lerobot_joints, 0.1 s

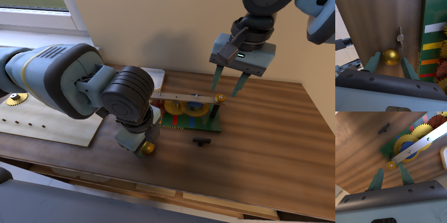R joints 146 26 -99 96 110 -88 88, 513 -94 947, 1 0 -100, 34 94 0, 44. L joints 124 34 -92 130 89 -88 -14, 373 101 823, 0 -1 -100, 94 -34 0, 59. Torso joints 304. Base. Head 9 52. Camera 219 12 1197, 60 10 -79, 16 -99 0
{"right_j1.pos": 146.0, "right_j2.pos": 25.8, "right_j3.pos": -99.4, "right_j4.pos": 96.0, "right_j5.pos": 109.7, "right_j6.pos": -88.3, "right_j7.pos": 88.1, "right_grip.pos": 40, "left_j1.pos": 124.3, "left_j2.pos": 33.7, "left_j3.pos": -92.0, "left_j4.pos": 129.6, "left_j5.pos": 89.3, "left_j6.pos": -87.9, "left_j7.pos": -14.0, "left_grip.pos": 54, "t1.pos": 304.2, "forward.pos": 0.0, "left.pos": 0.0, "turn_left.pos": 0.0, "pan.pos": 9.4, "tilt.pos": 52.4}

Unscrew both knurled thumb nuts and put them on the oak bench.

{"right_j1.pos": 145.9, "right_j2.pos": 25.8, "right_j3.pos": -99.4, "right_j4.pos": 96.1, "right_j5.pos": 109.7, "right_j6.pos": -88.3, "right_j7.pos": 88.1, "right_grip.pos": 40, "left_j1.pos": 126.0, "left_j2.pos": 33.7, "left_j3.pos": -90.1, "left_j4.pos": 129.5, "left_j5.pos": 92.2, "left_j6.pos": -89.2, "left_j7.pos": -14.3, "left_grip.pos": 54, "t1.pos": 304.2, "forward.pos": 0.0, "left.pos": 0.2, "turn_left.pos": 0.0, "pan.pos": 9.2, "tilt.pos": 52.4}
